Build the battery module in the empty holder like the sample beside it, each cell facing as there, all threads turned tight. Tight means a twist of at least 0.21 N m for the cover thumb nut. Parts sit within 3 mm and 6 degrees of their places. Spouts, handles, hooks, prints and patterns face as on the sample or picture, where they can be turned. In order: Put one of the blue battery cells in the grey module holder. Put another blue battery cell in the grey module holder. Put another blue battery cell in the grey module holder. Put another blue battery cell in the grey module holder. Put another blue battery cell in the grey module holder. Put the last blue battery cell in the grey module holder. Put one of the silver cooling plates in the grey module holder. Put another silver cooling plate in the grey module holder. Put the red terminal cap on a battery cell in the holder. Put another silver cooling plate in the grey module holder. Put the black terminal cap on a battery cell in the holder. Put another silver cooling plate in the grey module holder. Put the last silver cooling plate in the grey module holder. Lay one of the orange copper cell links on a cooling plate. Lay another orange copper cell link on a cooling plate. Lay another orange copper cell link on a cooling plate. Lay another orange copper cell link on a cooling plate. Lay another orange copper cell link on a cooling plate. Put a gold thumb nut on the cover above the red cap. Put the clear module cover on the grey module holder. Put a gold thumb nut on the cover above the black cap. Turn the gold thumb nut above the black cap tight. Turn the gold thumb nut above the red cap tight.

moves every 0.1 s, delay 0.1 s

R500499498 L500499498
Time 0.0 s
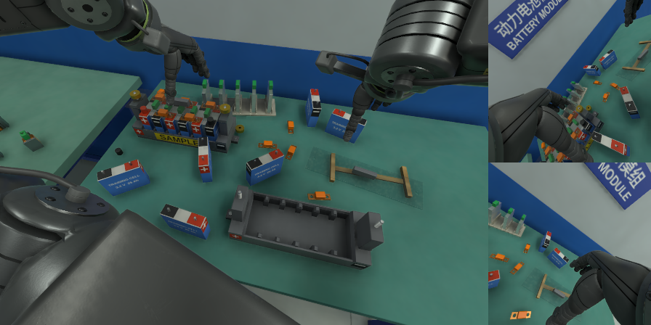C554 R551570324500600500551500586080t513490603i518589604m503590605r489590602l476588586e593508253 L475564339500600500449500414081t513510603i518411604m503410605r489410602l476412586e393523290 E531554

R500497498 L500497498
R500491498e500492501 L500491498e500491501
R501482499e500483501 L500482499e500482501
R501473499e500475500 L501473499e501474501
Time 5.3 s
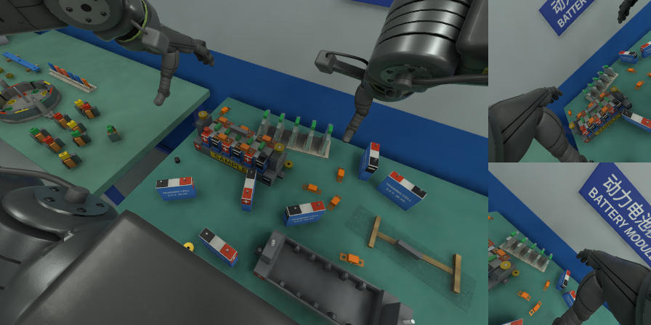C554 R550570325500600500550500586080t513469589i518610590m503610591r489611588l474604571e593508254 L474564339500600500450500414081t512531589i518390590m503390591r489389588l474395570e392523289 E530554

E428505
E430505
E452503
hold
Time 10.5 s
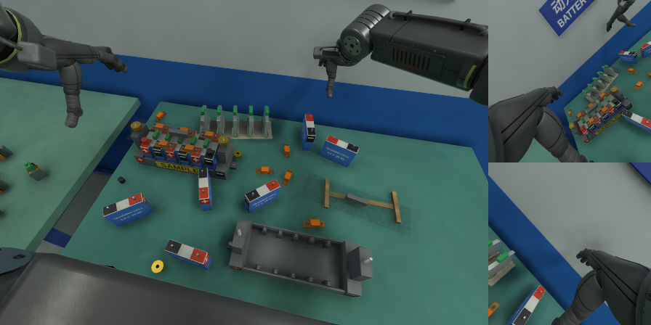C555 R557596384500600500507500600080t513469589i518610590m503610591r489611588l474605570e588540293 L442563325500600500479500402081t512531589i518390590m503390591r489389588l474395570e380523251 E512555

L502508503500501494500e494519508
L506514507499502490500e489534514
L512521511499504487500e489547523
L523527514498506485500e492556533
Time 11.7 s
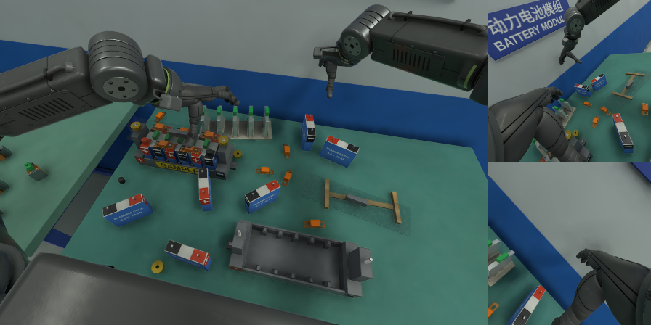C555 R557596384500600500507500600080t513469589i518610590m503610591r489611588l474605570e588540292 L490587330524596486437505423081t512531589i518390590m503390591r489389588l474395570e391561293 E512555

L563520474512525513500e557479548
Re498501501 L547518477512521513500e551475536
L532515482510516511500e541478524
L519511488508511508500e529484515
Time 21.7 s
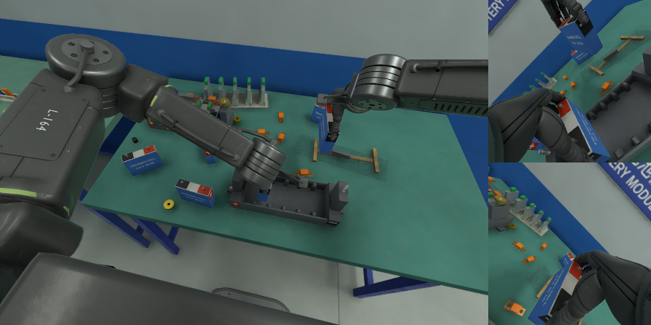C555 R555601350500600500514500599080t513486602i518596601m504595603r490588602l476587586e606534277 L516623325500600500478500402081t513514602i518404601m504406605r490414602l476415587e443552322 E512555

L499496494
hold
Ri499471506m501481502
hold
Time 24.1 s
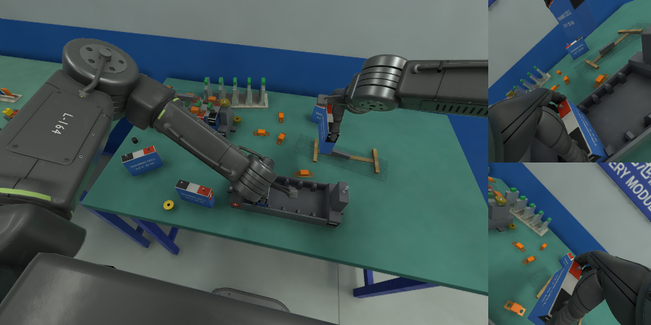C555 R555600350500600500514500599080t513486602i518596601m504595603r490588602l476587586e606533277 L516635325505600498478500402081t513518600i518401599m504403604r490412602l476413586e445554323 E512555

R499498493 L499493498t500508494i500492492m500492493r500489494l500489492
R499498485500501500500 L498485499t499509492i499490490
R499499472500502500500 L493473500500502500500t499504496i500493493m500498497r500493495l500493494
R499500459500503500500 L485466502500504500500t500499500i500502501m500501500r500496497l500498498
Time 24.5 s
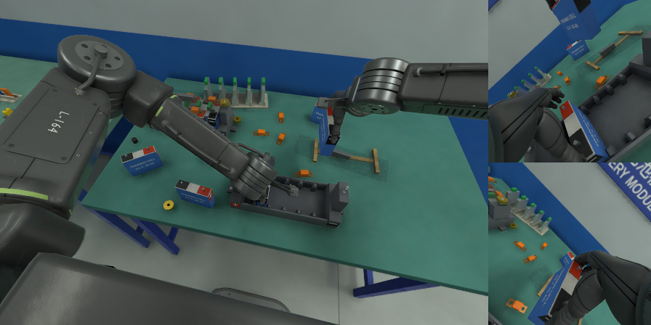C555 R555600347500600500514500599080t513486602i518596601m504595603r490588602l476587586e606533276 L516632325505600498478499402081t513526594i518393592m504396597r490401597l476403579e444553323 E512555

R499502447500503500500 L470471507500508500500i500507505e459474492
R499503440500503500500 L455483511501512500500t500498501i500507505e444478486
R498506441500503500500 L443495514501515501500e428491478
R498511447499503500500t499523503i498470506 L436500516501517501500m499501500e418507467
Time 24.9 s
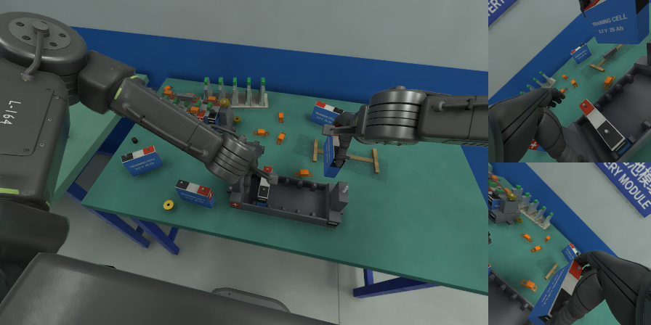C555 R555602329500600501518499598080t513486602i518596601m504595603r490588602l476587586e612534270 L505624328505600498468500405081t513523596i518398596m504397598r489398594l476402577e431545321 E512555

R498524462499503500500 L434502517501517501500e416518457
R499535476 L433503517501517501500e419521448
R499542489 L433503518502518501500e432515445
R500542495 L433503518502518501500e443511444
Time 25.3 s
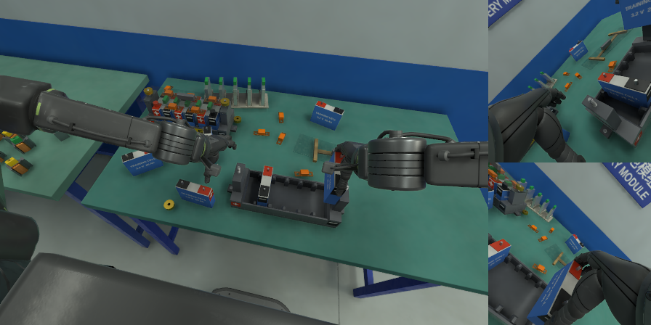C555 R555611317500600501521500598080t514486602i518596601m504595604r490588602l476587586e616538267 L483624334504600498449500414081t513523596i518399596m503398598r489398594l476402577e403548307 E512555

R500534497 L434502517501518501500e456508448
R500524497 L434502516501518501500e466508453
R500512498 L434501517501518501500e475506460
L434502517502518501500
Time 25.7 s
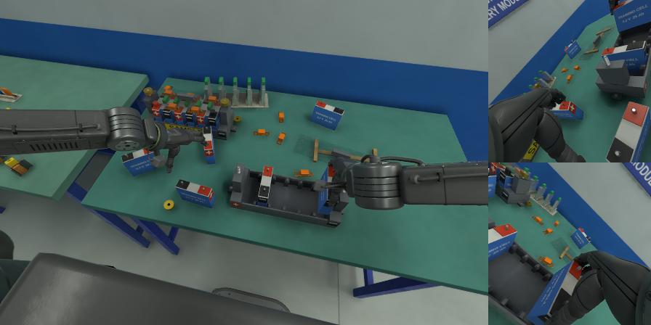C555 R555623316500600500521500598080t514486602i518596601m504594604r490588602l476587586e615546270 L459626341503600498431501427081t513523596i518399596m503398598r489398594l476402577e386552288 E512555

L434502517501518502500
L436502517502518502500
L439501516501518501500
L445501514501516500500
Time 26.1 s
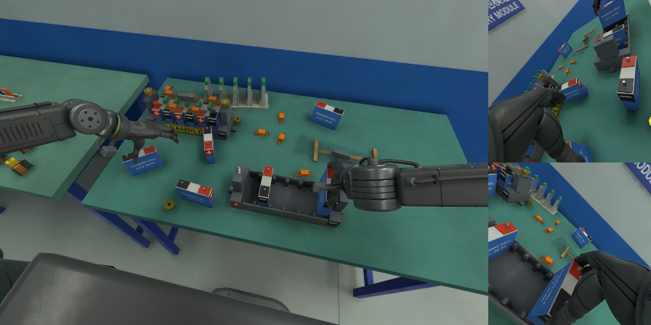C555 R555624317500600500521500598080t514486602i518596601m504594604r490588602l476587586e615547271 L436627347501600499418500443081t513523596i518399596m503398598r489398594l476402577e380554278 E512555

L458500510501513500500
L471500507501509501500
L485499503
Rt497523503i500470506m500482502
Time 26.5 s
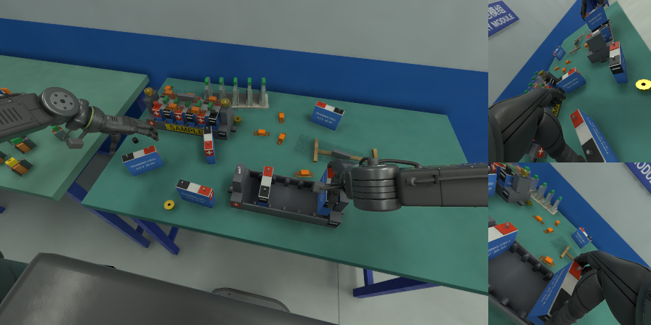C555 R555624317500600500521500598080t514486602i518596601m504594604r490588602l476587586e615547270 L421627351501600500410501456081t513523596i518399596m503398598r489398594l476402577e380554277 E512555

hold
hold
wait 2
R501498499 L501499499
R502498500 L502498499
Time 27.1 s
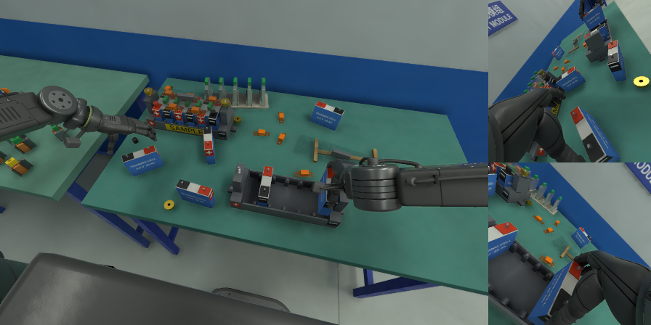C555 R555624317500600500521500598080t514486602i519596601m504595604r490588602l476587586e615547270 L420627351500600500410500456081t513523596i518399596m503398598r489398594l476402577e380554277 E512555

hold
R501498499
L501499499
hold
hold
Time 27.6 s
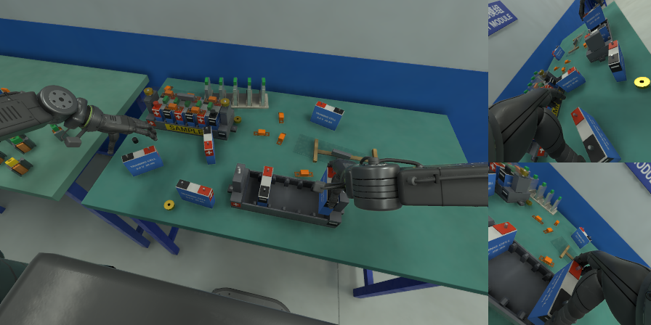C555 R555624317500600500521500598080t514486602i519596601m504595604r490588602l476587586e615547270 L421627352500600500410500456081t513523596i518399596m503398598r489398594l476402577e380554278 E512555

R502500499500500501500 L500505498
R503504499500499502500 L500512498
R503512499500499502500 L501522497
R501519499e499510503 L501527497500500500500
R501522499e496512506 L501526497
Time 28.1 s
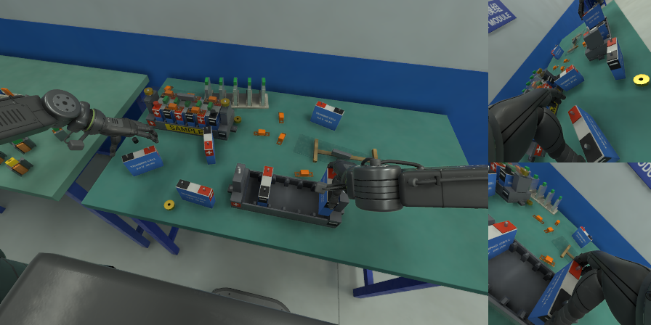C555 R556626317498600500520501598080t514486602i519596601m504595604r490588602l476587586e616548269 L421631351500600500410500457081t513523596i518399596m503398598r489398594l476402577e381555279 E512555

R500520499e497512506 L500521498t500498502i500502502m500502502r500501502l500502502
R501515499e497510503 L500512499t500495503i500504503m500504503r500504503l500504504e504501509
R500512498t499517503i499479505m501486502e497507504 L500505498i500505503m500505503l500504504
R501507498t499506502i499493503m500495501e498505502 Lt500496502i500506503m500505503r500506503l500505504
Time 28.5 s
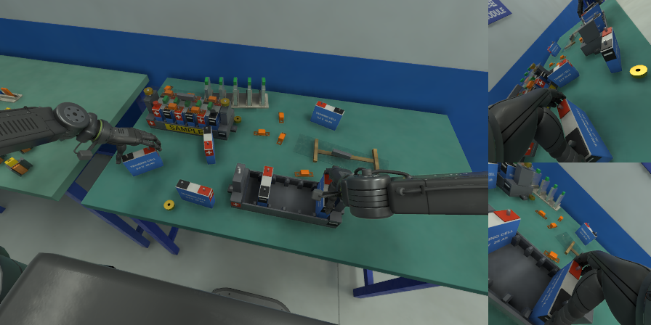C555 R556633317498600500520501598080t514486602i519595601m504595604r490588602l476587586e615552271 L421639351500600500410500457081t512521598i518400598m503400599r490399596l476403579e383557281 E512555

Rt500499500i500501500m500501500e499502501 Lt500502499i500505503m500505503r500505503
R501500499t500499499i500501499m500501499r500502500l500501499 Li500499500m500504503r500504503l500507505
Rt500500499i500501499m500502498r500503500l500502499 Lm500505502r500504503l500506504
Rt500498499i500502499m500502498r500503500 L500500499t500499500i500502501m500501500r500505502l500503502
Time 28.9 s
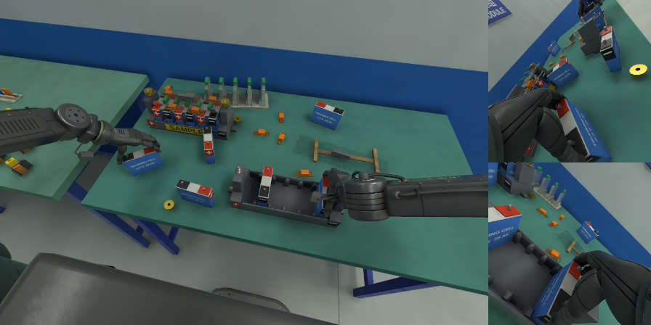C555 R556635317498600500520501598080t514482601i519598600m504596603r490588602l476587586e614554272 L421639351500600500410500457081t513521598i518403600m503406603r490405600l476409584e383556282 E512555

R500498499t499495497i500505496m500505496r500507497l500506496 Lt500488505i500509504m500504501
R500493499t498493495i499506495m500506495r500510494l500508494 Lt501476507i499516505m500508501
R499485499t500495496i499503497r500508495 Lt501468507i499520505m500511501
R495472499500498500500t498498498i499500500m499502499r500507495
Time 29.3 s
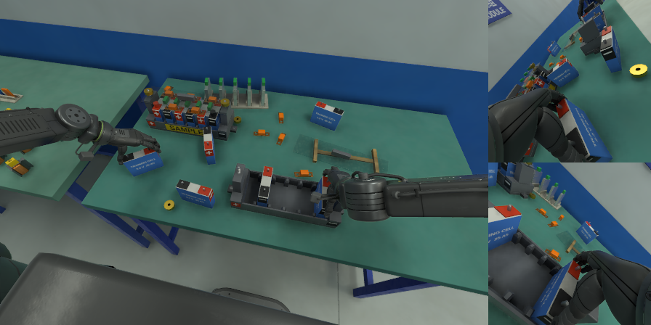C555 R556635317498600500520501598080t513478598i519602596m504601599r490596599l476592583e614553272 L421639351500600500410500457081t512517600i518405601m503407603r490410602l476412586e383556283 E512555

R489463500500495500500t500501500i500498502r500503498l500503497e500477499 Lt501470504i499520505m500514502r500502500l501502501
R476466500500488500500l500503497e493477507
R465477501500483500500m500499500l500503497e485484516
R456488502500479500500e479491523
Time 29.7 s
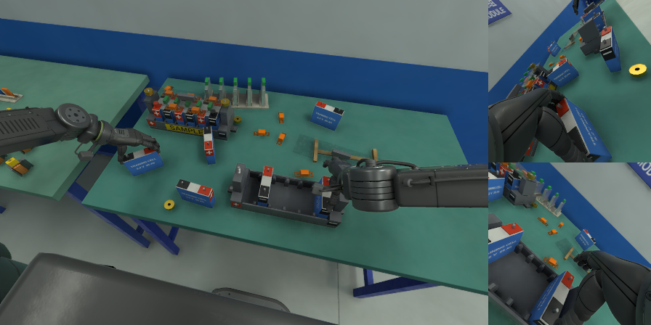C555 R552624317498600500514500599080t513477596i518602597m503603598r489602595l477595581e615547272 L421639351500600500410500457081t512513601i518405600m503406603r490412602l477414586e383556283 E512555

R453492502501477500500e475494525 L501499499t500474503i500522506m501516502
R451494502501477500500e473493526 L500494498
R451494501501477500500e474494524 L500485497
R451493501500477501500e471493523 L500468498t499475503i499525507m500518503
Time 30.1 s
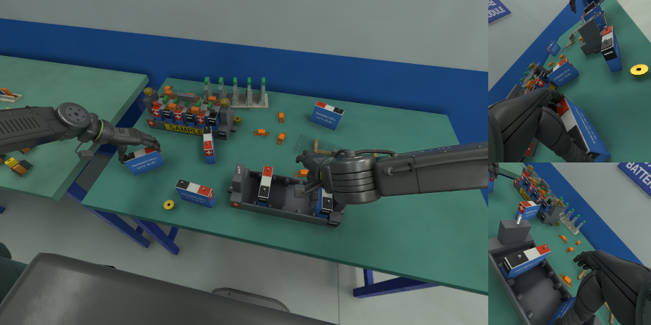C555 R536621318499600500488500599080t513478596i518601597m503602598r489602595l477595580e606543280 L421639351500600500410500457081t513512602i518403600m503405603r490412602l477414587e383556282 E512555

R451493500500477501500e470493522 L501451499
R452493500500477501500e469492521 L502437499
R453494501501477500500e467493520 L502431498
R452496502501477500500e466493519 L502432498t498475503m501518502
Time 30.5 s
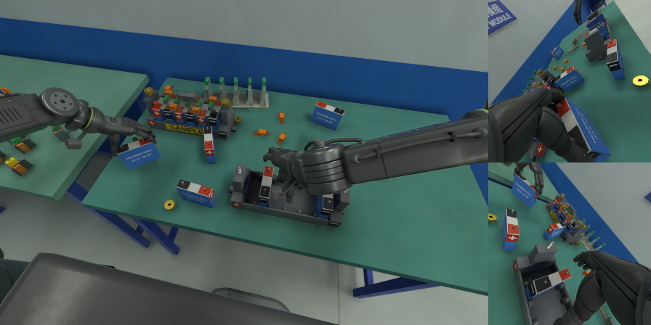C555 R519619319499600499461500592080t513478596i518601597m503602598r489602595l477596580e597541288 L421625351500600500410500457081t514513602i518403600m503405603r490412602l477414587e381554277 E512555

R452498502501477500500l499503498e464493518 L501437498
R451503501501477501500e462496517 L501451499t497476503i500526507
R452507501500477501500e464505516 L501466499
R452511502500477501500l500501499e466518515 L501481499
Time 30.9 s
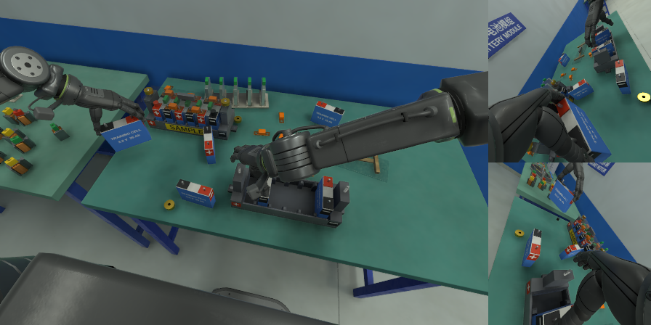C555 R502618320500600500437500578080t513478596i518601597m503602598r489602595l476598578e584538294 L421604351500600500410500457081t514513602i518403600m503405603r490412602l477414587e379552272 E512555

R453512502500477500500e466525514
R452513502501477500500e465523512
R453512501501477501500e462521510
R455512501501478501500e460520508 L501499498t497477503i499527506
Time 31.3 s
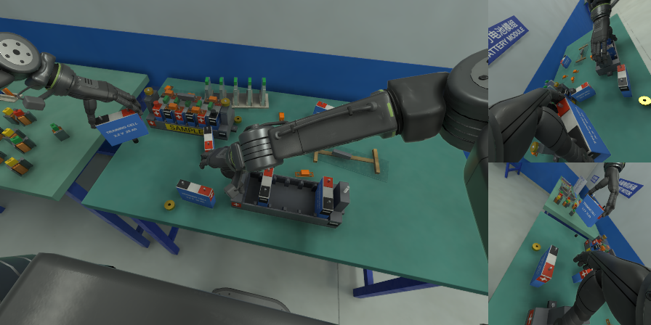C555 R485622321501600499418501557080t513478596i518601597m503602598r489602595l476599577e571544299 L421600351500600500410500457081t513513602i519403600m504405603r490412602l477414587e379551272 E512555

R459511501501480501500e465523505 L501498498
R468508501501485501500e474524503
R479506500500490501500e484520501
R490503499500495500500e492512500
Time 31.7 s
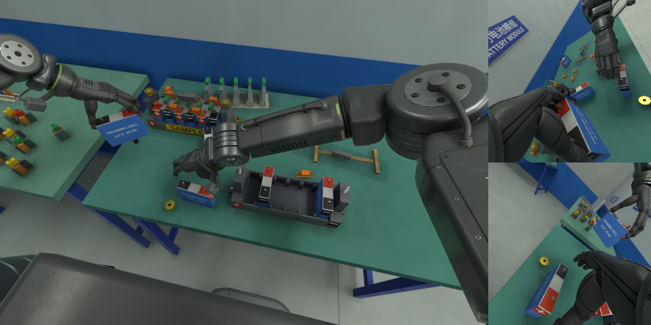C555 R470627322500600500406500535080t513478596i518601597m503602598r489602595l476599577e559551301 L421601351500600500410500457081t513514602i519404600m504405603r490412602l477414587e379551272 E512555

hold
Lt498478503m500519502
hold
hold
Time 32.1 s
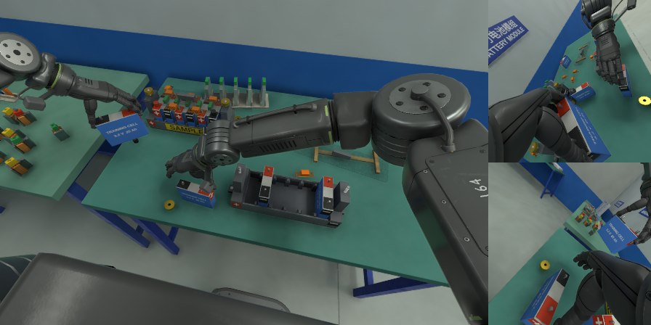C555 R467627322500600500405500531080t513478596i518601597m503602598r489602595l476599577e557554301 L421600351500600500410500457081t513514602i519404600m504405603r490412602l477414587e379551272 E512555

hold
hold
R502500498
hold
Lt499479503i498527506
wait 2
R501504498
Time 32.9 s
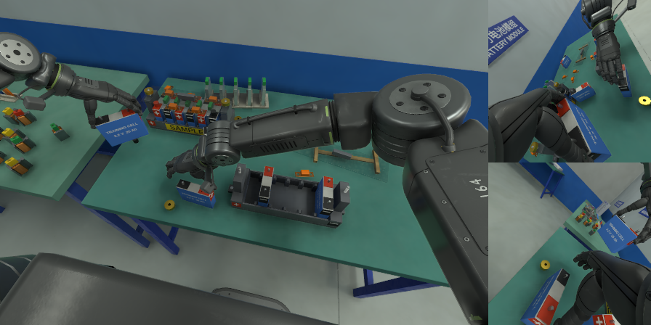C555 R467627322500600500405500531080t513478596i518601597m503602598r489602595l476599577e557554301 L421600351500600500410500457081t513514602i518404600m504405604r490412602l477414587e379551272 E512555

R501511498500499500500e500515499
R501521497e500526498
R501527497e502535496
R501525497501500501500e500532496
